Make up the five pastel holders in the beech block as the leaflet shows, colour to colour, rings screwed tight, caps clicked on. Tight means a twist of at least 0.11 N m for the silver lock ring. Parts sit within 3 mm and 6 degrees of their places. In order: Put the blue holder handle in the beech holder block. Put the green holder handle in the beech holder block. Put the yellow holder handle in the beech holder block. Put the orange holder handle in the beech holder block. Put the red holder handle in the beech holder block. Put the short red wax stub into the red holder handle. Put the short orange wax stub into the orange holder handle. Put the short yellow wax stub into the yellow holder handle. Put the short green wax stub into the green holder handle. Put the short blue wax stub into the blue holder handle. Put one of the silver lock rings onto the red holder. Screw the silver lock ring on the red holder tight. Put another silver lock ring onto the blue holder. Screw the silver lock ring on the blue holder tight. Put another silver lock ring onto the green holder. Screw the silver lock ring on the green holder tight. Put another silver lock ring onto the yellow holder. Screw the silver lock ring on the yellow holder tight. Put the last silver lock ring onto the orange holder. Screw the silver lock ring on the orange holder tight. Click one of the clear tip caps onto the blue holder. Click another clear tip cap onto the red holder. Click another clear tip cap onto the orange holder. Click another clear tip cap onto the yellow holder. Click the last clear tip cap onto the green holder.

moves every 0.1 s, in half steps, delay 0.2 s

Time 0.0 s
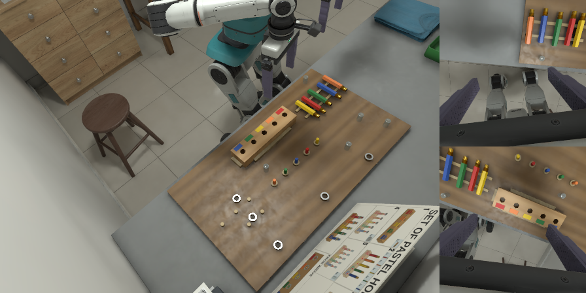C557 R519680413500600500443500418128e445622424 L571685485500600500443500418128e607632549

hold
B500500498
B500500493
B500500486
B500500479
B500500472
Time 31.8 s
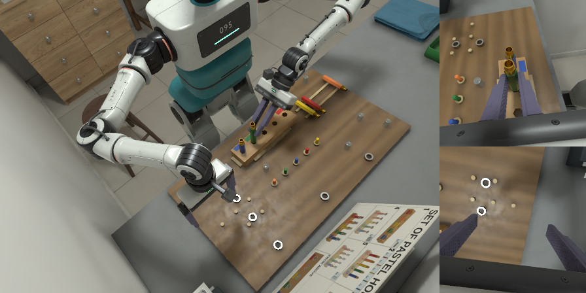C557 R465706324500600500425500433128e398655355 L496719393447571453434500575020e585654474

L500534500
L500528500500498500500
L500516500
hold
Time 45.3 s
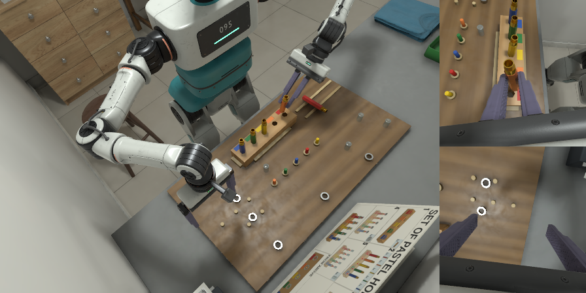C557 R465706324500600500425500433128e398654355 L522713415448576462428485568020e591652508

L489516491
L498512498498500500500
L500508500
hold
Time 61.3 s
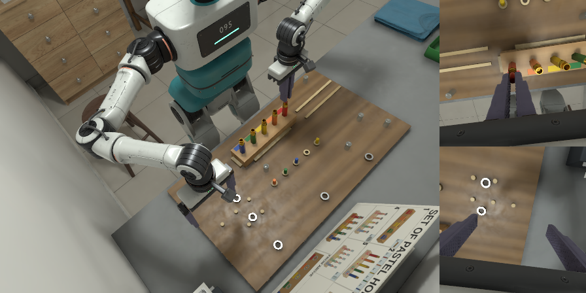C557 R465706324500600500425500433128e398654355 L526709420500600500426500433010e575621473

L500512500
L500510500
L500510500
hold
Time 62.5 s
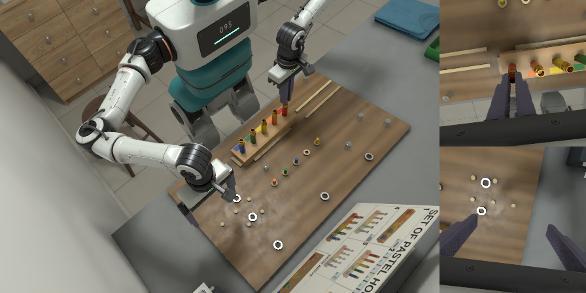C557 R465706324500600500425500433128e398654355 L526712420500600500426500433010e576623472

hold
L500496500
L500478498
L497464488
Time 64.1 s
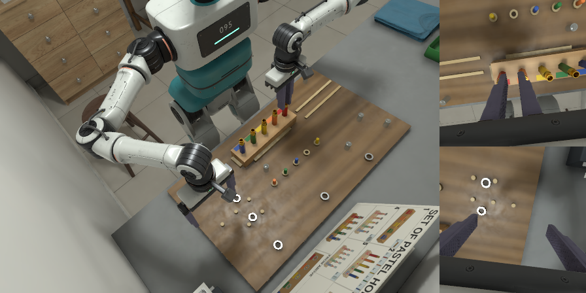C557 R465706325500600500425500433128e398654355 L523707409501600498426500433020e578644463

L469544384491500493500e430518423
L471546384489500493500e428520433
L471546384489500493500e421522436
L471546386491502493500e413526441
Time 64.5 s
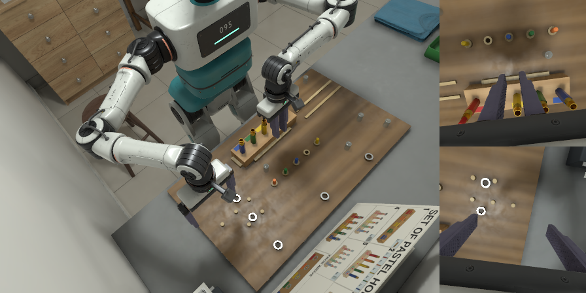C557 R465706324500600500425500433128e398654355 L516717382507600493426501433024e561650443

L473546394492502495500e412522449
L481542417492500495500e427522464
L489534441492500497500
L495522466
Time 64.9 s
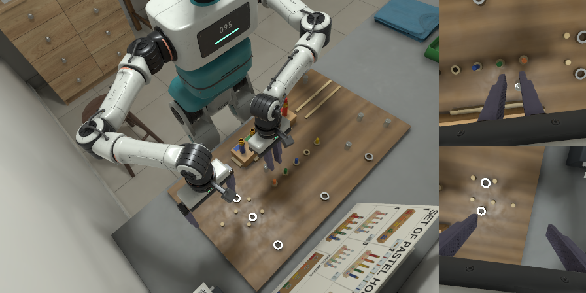C557 R465706324500600500425500433128e398654355 L511726363510599490426501433024e546654434

L499514484
L499508492
L500504496498500498500
hold
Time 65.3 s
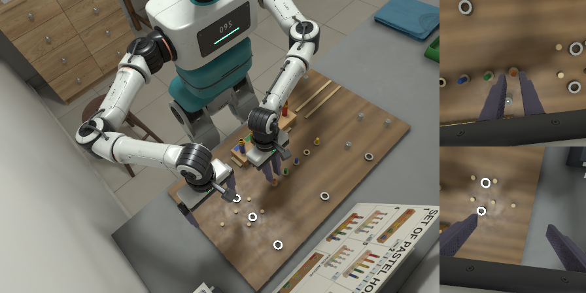C557 R465706324500600500425500433128e398654355 L510730356511599488426500433024e538658431

hold
L502516498
L504530496
L504530496
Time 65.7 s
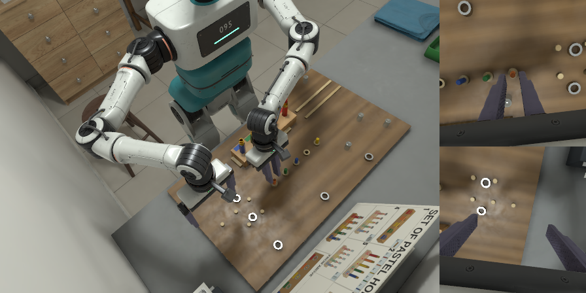C557 R465706324500600500425500433128e398654355 L510731356512598487426500433024e538658431

L504520496500500500484
L502510498
hold
L500500500
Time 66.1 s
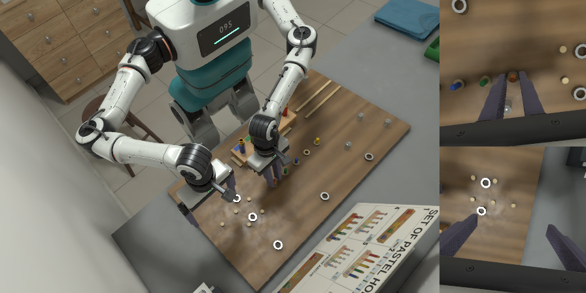C557 R465706324500600500425500433128e398654355 L511737355512598487426500433024e536661430

hold
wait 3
L500478502
L503456510
L505436538502500504500e549460516
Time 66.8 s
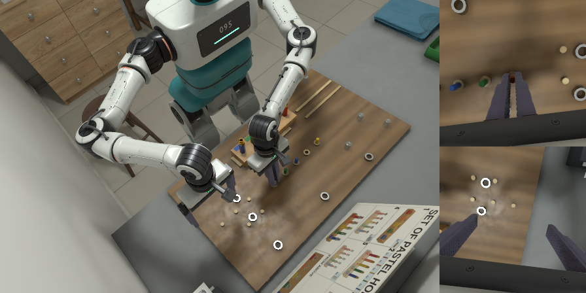C557 R465706324500600500425500433128e398654355 L511737355512598487426500433010e536661430

L510428569504500506500e573452530
L513428593507500507500
L515436607509500507500
L515442613511500507500
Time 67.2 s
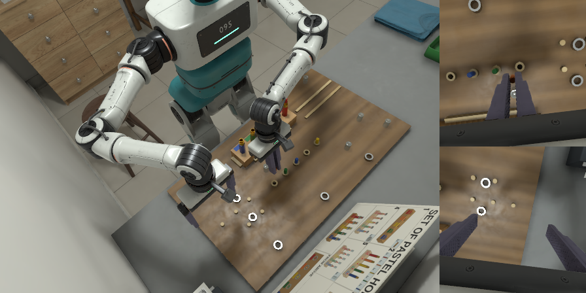C557 R465706324500600500425500433128e398654355 L512724363510599488426500433010e546654434

L515446617513500507500
L515450615513500509500e563476559
L515456609511500509500
L511470587508500505500
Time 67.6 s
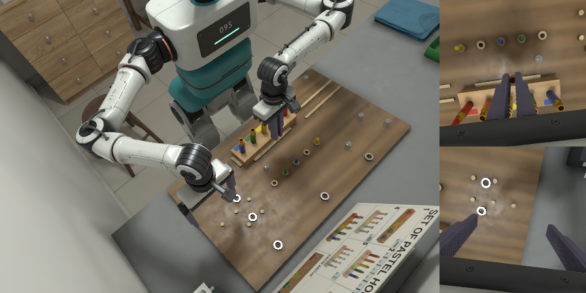C557 R465706324500600500425500433128e398654355 L515711387505600493425499433010e564648446

L507486562508500503500
L503498536
L501506518504500502500
L501508508
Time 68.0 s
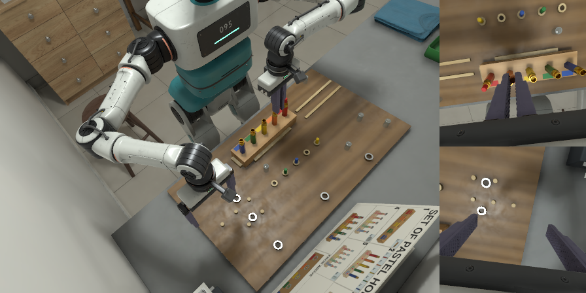C557 R465706324500600500425500433128e398654355 L518704407501600498425500433010e574645457

L500508502
hold
hold
L500502500
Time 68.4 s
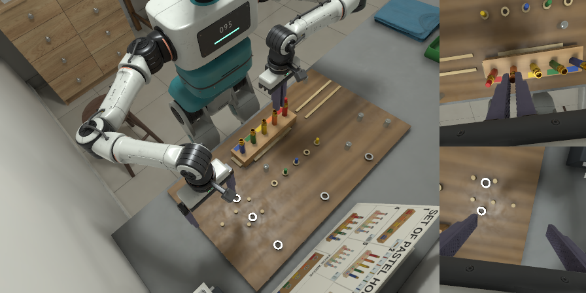C557 R465706324500600500425500433128e398654355 L518705408500600500425500433010e575646458

hold
hold
hold
L498500500498500498500
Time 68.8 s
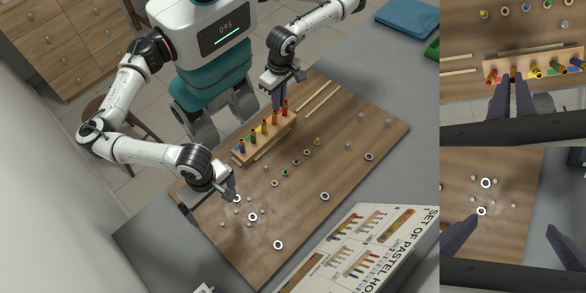C557 R465706324500600500425500433128e398654355 L518706408500600500425500433010e575646458

L496502502494500496500
L494504504491500493500
L496504506491500493500
L494504506493500493500
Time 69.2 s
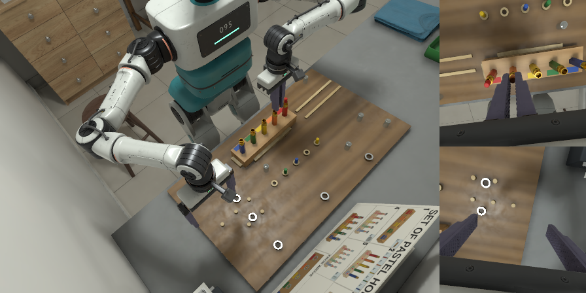C557 R465706324500600500425500433128e398654355 L518706409502600497425499433010e575646458

L494504504493500493500
L494504504491500493500
L496502504491500493500
L496504504493500493500
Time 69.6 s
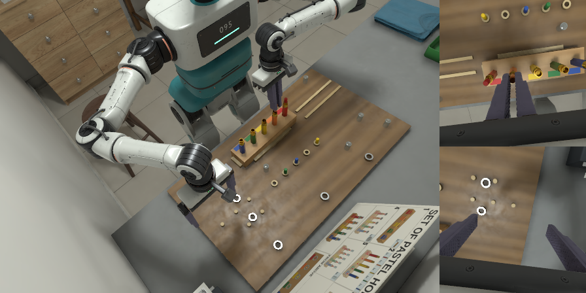C557 R465706324500600500425500433128e398654355 L517707410508599491425500433010e574644457

L498508502496500496500
L500510500
L500512502
L500512502
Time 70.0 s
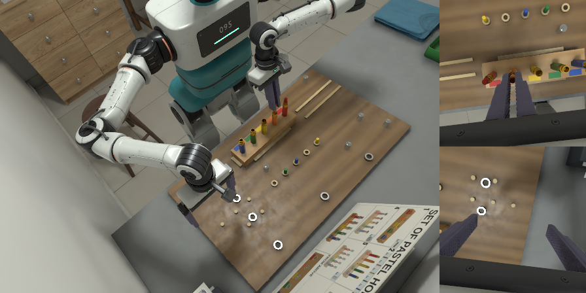C557 R465706324500600500425500433128e398654355 L516708411512598486425500433010e573644457

L500512500
L500512500
L500512500
L500508500
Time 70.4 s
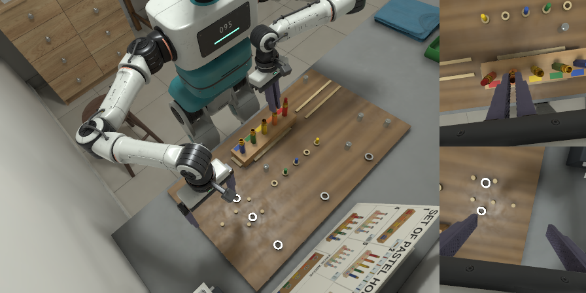C557 R465706324500600500425500433128e398654355 L516711411512598486425500433010e574645457

hold
hold
L500502500500500500510
hold
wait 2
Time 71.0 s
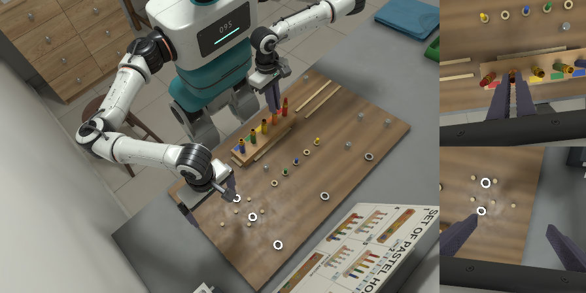C557 R465706324500600500425500433128e398654355 L516712411512598486425500433010e574646457

hold
hold
L500490500
L502472498
L515466491502500502500
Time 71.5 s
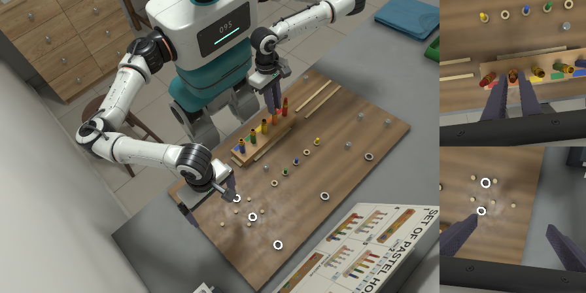C557 R465706324500600500425500433128e398654355 L516712411512598486425500433020e574646457

L539474481504500504500
L564494467506500506504
L585518455509500507500e522518528
L594536450511500509500e518522523
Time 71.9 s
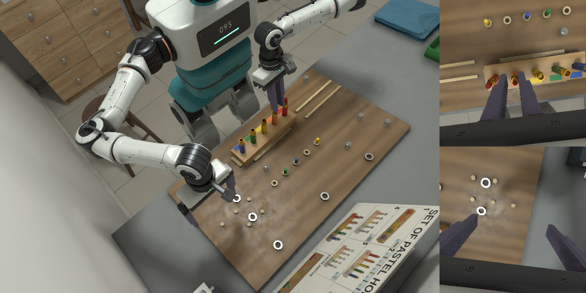C557 R465706324500600500425500433128e398654355 L520707409510599488425500433020e575644459

L595548452511500509500
L587558457509500507500
L573570462506500506500
L552568472504500504500
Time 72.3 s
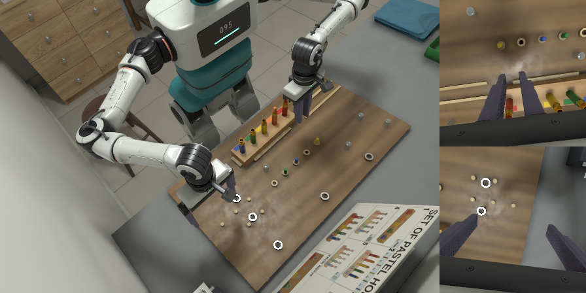C557 R465706324500600500425500433128e398654355 L539713398503600496425500433024e579649463

L529558484
L513542491
L504524496
L500512498
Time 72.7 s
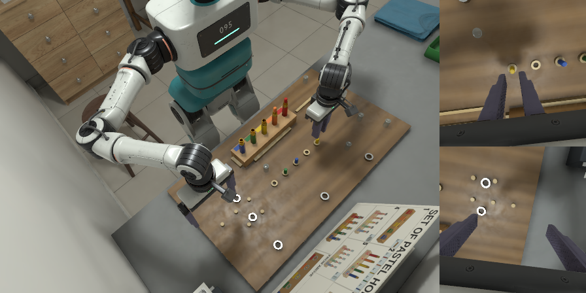C557 R465706324500600500425500433128e398654355 L551727392500600501425500433024e578657462

hold
hold
hold
L498518502
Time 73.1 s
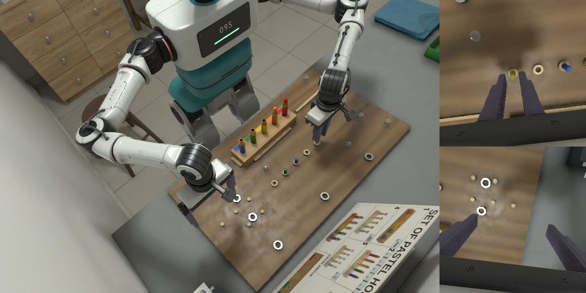C557 R465706324500600500425500433128e398654355 L552731392500600500425500433024e578659462

L496532504
L498532504
L500522500500500500484
L500512500
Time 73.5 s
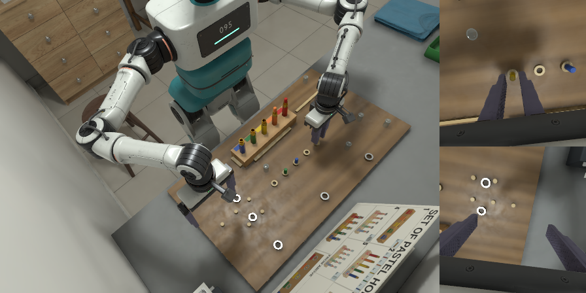C557 R465706324500600500425500433128e398654355 L551736392500600500425500433024e578662462

hold
hold
hold
hold
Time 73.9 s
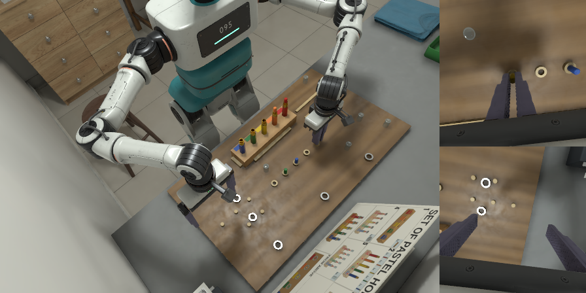C557 R465706324500600500425500433128e398654355 L551737392500600500425500433010e578663462

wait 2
L500480500
L494460500e502472500
L470440504
L445428510
L423426512
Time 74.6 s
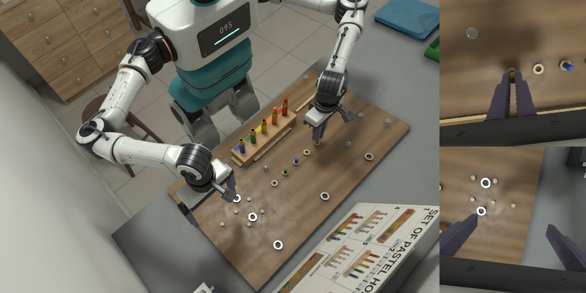C557 R465706324500600500425500433128e398654355 L550731392500600500425500433010e578660462

L409432515
L403438518
L401442518
L403448518502500502500
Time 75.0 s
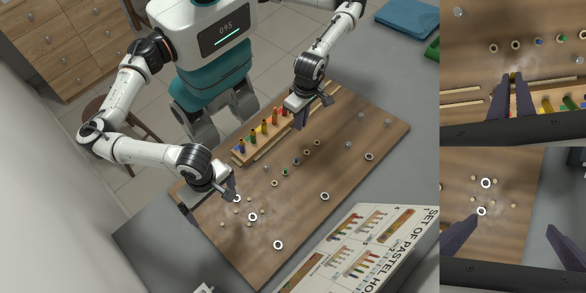C557 R465706324500600500425500433128e398654355 L533716396501600499425500433010e576652458

L411456515e465466467
L431472514e472476474
L452486508
L472498504
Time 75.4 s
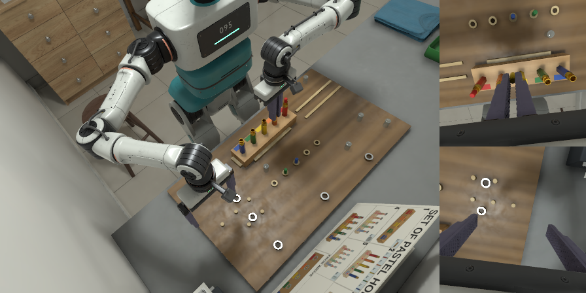C557 R465706324500600500425500433128e398654355 L513705399501600500425500433010e568645451

R500500500 L486506501
L496508500
L500508500
hold
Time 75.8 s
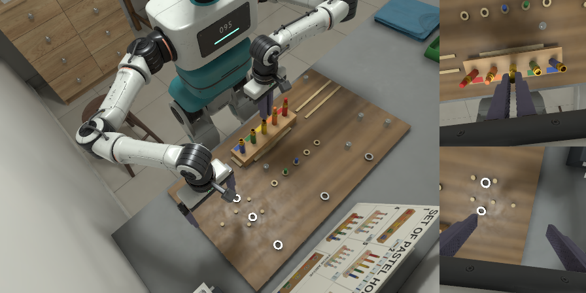C557 R465706324500600500425500433128e398654355 L507705400500600500425500433010e565645448

L500504500
hold
hold
hold
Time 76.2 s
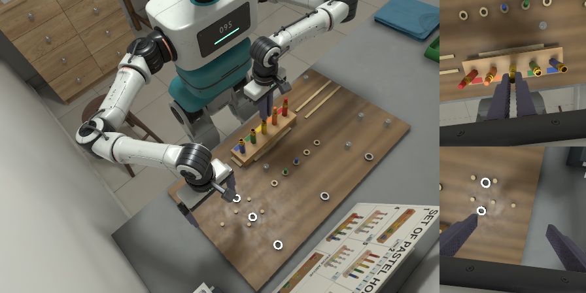C557 R465706324500600500425500433128e398654355 L507706400500600500425500433010e565645448

L500502502
L496504504
L494506506
L494508506
L494508506
L496508504
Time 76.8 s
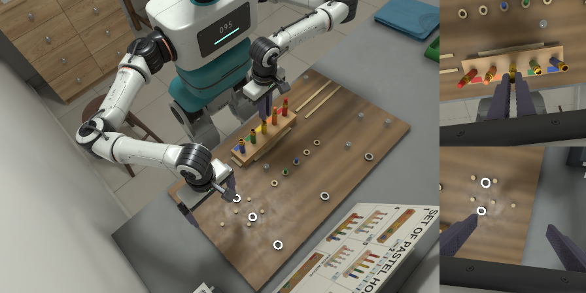C557 R465706324500600500425500433128e398654355 L507707401500600500425500433010e565645448

L498510502
L500512500
L500510500
L500510500
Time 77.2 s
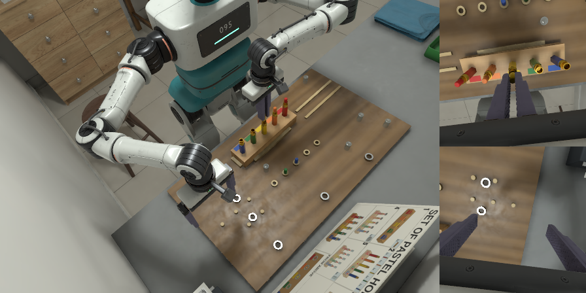C557 R465706324500600500425500433128e398654355 L506709402500600500425500433010e565646448

L500512500
L500512500
L500510500
L500506500
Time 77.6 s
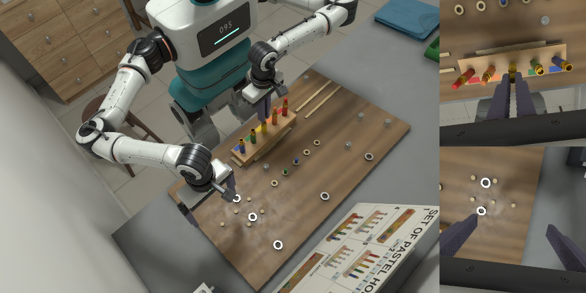C557 R465706324500600500425500433128e398654355 L506711402500600500425500433010e565648447

hold
hold
L500502500498500500510
hold
L500502500500500500500
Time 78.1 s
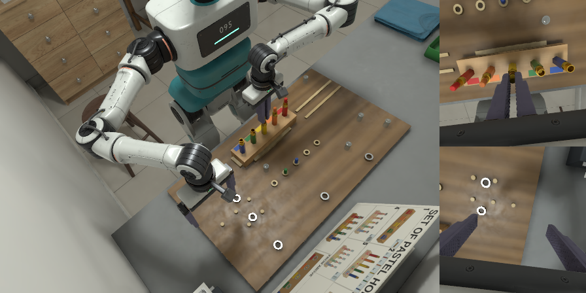C557 R465706324500600500425500433128e398654355 L506712402500600500425500433010e566649447

hold
hold
hold
L500494500
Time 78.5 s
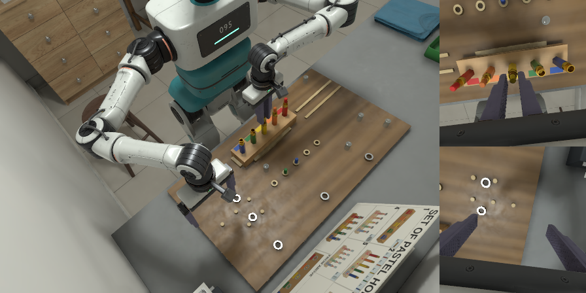C557 R465706324500600500425500433128e398654355 L506713402500600500425500433020e566649448

L500480498
L503468492
L512476475
L520492454500500500504
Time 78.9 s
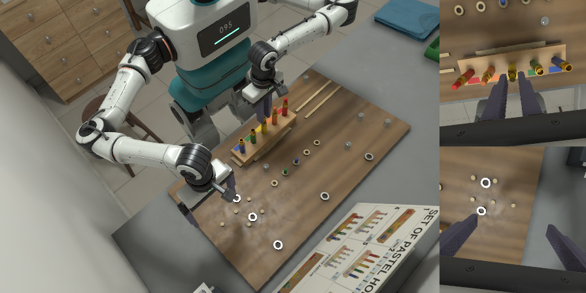C557 R465706324500600500425500433128e398654355 L506709401500600500425500433020e565647447

L528518430
L533540413e472516474
L537556407
L537560409
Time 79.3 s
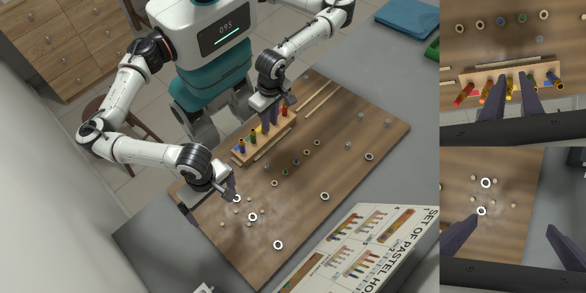C557 R465706324500600500425500433128e398654355 L511710390500600500425500433024e563648445

L535562415
L530558425
L522548446
L513534467
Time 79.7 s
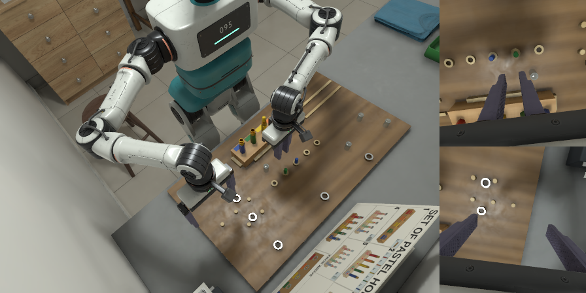C557 R465706324500600500425500433128e398654355 L518723371500600501425500433024e554654438

L509522481
L503514492
hold
L500502498
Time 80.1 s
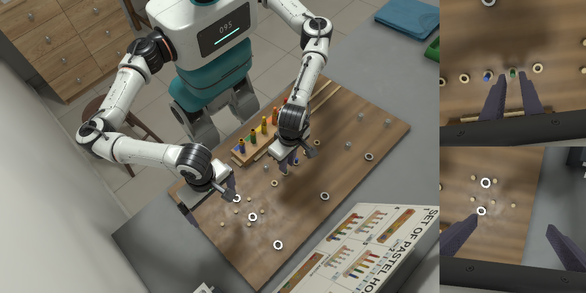C557 R465706324500600500425500433128e398654355 L521730364500600500425500433024e547659435

hold
hold
L498518502
L498532504
L498532504
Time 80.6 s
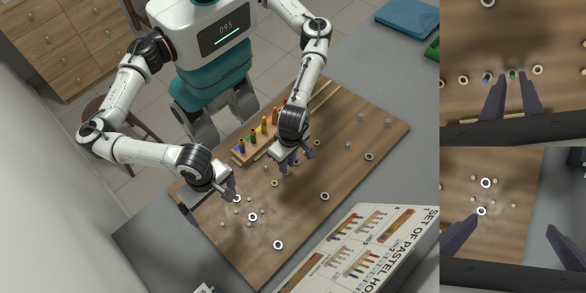C557 R465706324500600500425500433128e398654355 L521730364500600500425500433024e547659435

L498522502502500500484
L500512500
L500504500500500500500
hold
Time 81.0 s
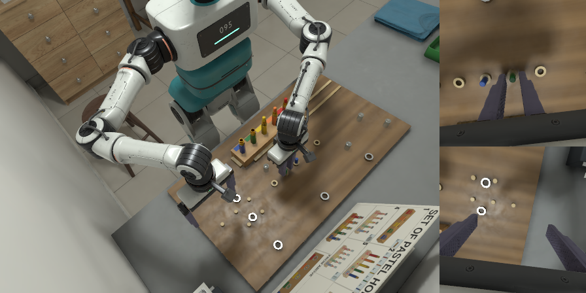C557 R465706324500600500425500433128e398654355 L521737365500600500425500433024e547663435

hold
hold
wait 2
L498478500e502480500
L494454506
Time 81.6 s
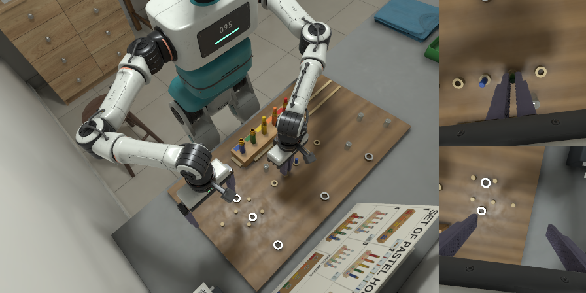C557 R465706324500600500425500433128e398654355 L521737365500600500425500433010e547663435

L480432524
L461418543
L447416560
L437420571e524452518
